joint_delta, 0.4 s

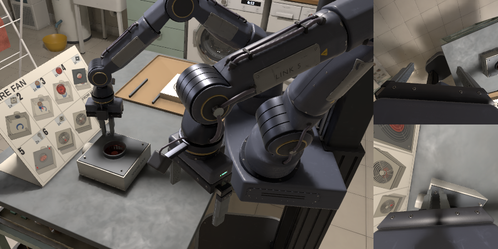R joints -28 68 -22 70 2 50 103, 564 -34 76, -1 0 -100, -100 -7 1, 16. L joints 13 -14 -18 113 -23 70 19, 250 424 321, 0 0 -100, 70 -71 0, 110. Torso joints 583. Base. Camera 249 834 805, 4 -79 -61, -100 -8 4

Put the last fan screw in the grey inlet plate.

R492466497520494512489514 B500500500
